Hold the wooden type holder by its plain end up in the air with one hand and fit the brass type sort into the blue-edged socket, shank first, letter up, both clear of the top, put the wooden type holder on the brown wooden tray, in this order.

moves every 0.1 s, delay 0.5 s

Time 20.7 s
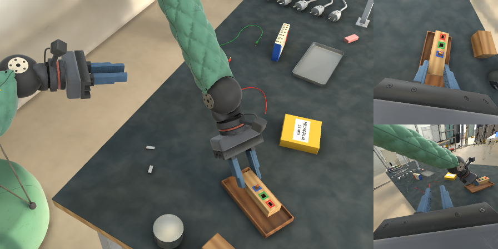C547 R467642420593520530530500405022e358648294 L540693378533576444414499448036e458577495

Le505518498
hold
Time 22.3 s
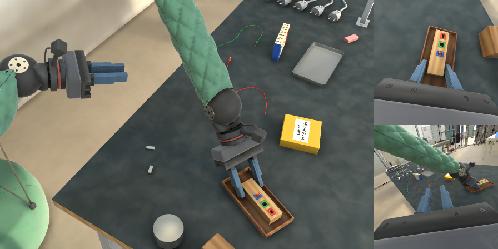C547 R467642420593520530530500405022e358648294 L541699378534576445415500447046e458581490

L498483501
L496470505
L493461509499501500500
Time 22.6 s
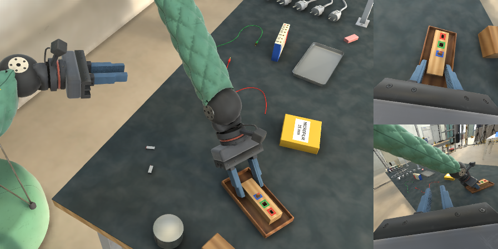C547 R467642420593520530530500405022e357648294 L541699378534576445415500447046e458580490

L491456513
L490461514500501501500
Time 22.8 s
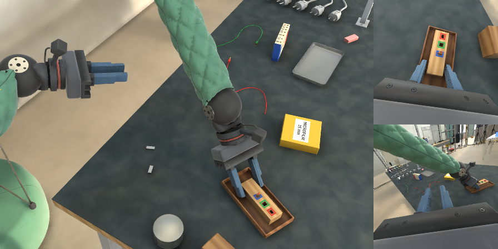C547 R467642420593520530530500405022e357648294 L541699378534577445415500448046e458580490

L493475508
hold
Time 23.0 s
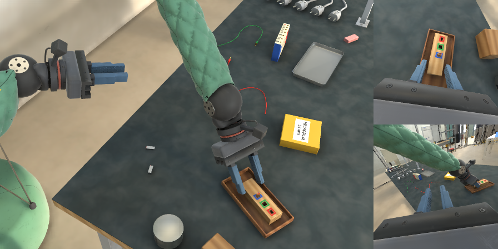C547 R467642420593520530530500405022e357648294 L540695378534576445415500447046e457578491

L499499499
R499499499
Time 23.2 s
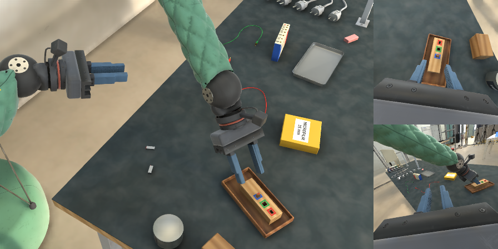C547 R467642420593520530530500405022e358648294 L539686381533576444415499448046e456573495

hold
hold
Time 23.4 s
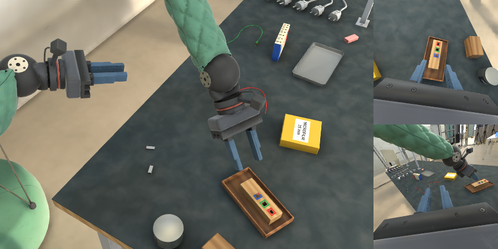C547 R467642420593520530530500405022e357648294 L537678384533576444414499448046e454567500

hold
R499498500
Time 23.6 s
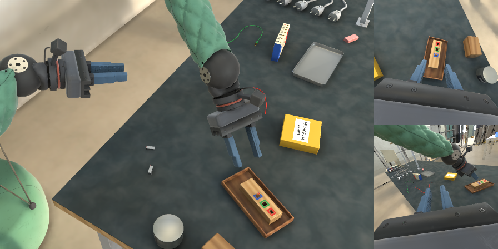C547 R467642420593520530530500405022e357648294 L537678384532576444414499449046e454566501

hold
L498498499
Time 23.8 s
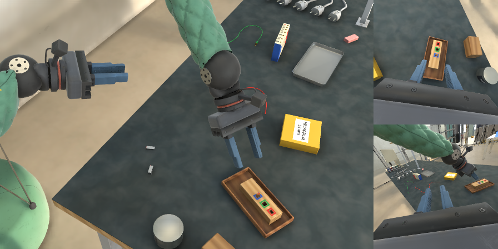C547 R467642420593520530530500405022e357648294 L537678384532576444414499449046e454567501

hold
hold
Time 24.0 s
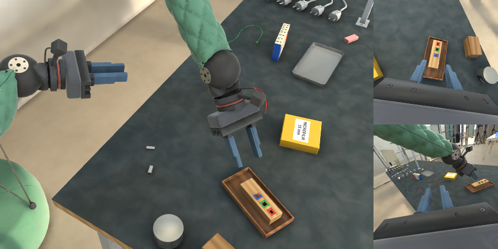C547 R467642420593520530530500405022e357648294 L537678384532576444414499449046e454566501

hold
hold
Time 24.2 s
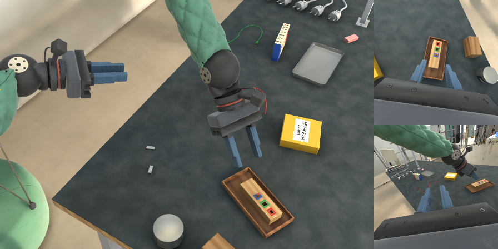C547 R467642420593520530530500405022e357648294 L537678384532576444414499449046e454566501

hold
hold
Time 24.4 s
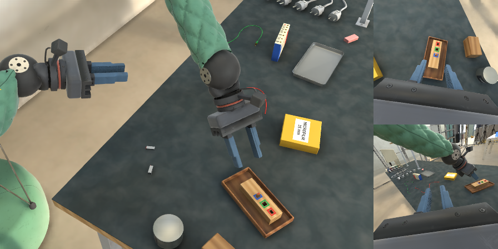C547 R467642420593520530530500405022e358648294 L537678384532576444414499449046e454566501

hold
hold
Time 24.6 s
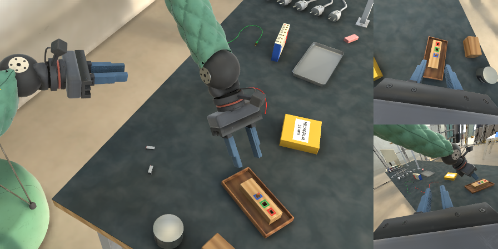C547 R467642420593520530530500405022e358648294 L537678384532576444414499449046e454566501

hold
hold
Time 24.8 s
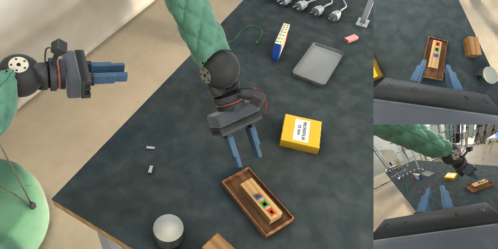C547 R467642420593520530530500405022e358648294 L537678384532576444414499449046e454566501

hold
hold
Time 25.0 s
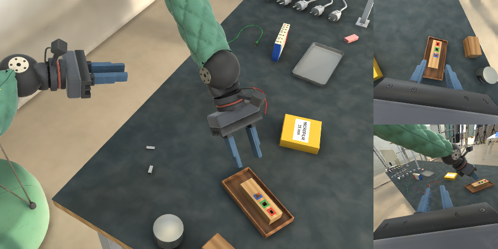C547 R467642420593520530530500405022e358648294 L537678384532576444414499449046e454566501

done
